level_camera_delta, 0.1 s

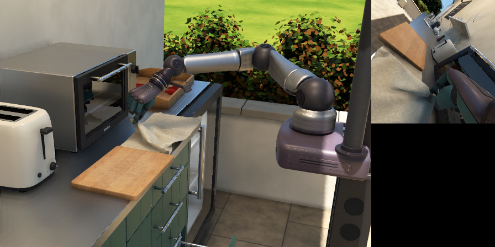R -153 559 1517, -38 92 -5, -52 -25 -82, 0, tips 12 35 125, 17 49 125, 6 45 63, -10 43 56, -22 42 51. Camera 1535, 1 35 94, 100 -3 0

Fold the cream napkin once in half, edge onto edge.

R501489499491498505500t504514496i502488495m500500500r500500500l500500500
